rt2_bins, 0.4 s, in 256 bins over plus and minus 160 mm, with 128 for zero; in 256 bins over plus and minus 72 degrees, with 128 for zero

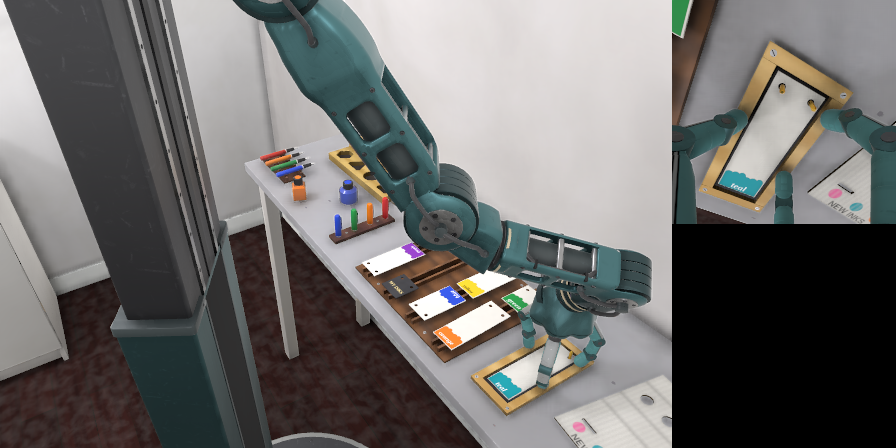R 458 9 20, 0 0 -100, 50 -87 0, 78, tips 0 -47 153, 41 24 153, -41 24 152. Base. Camera 151 -603 752, -5 81 -58, 100 2 -5

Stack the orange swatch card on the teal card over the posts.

0 128 128 130 128 128 128 111 128 128 128 128 128 128 128 128 128 128 128 128
